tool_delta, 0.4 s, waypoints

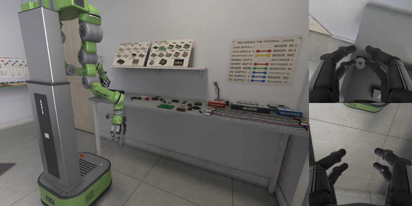R -228 447 878, 0 100 0, 23 0 97, 60, tips 18 -38 147, 18 38 147, -18 38 147, -18 -38 147. L -554 217 1672, 11 82 56, 98 0 -20, 19, tips 18 17 147, 18 -17 147, -18 -18 147, -18 18 147. Base. Camera 1107, 1 24 97, 100 -2 0

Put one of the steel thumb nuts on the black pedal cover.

R500500500500500500500t500500500i500500500m500500500r500500500 L496500505500500500501t500500500i500500499m500512496r500488496 B500500500
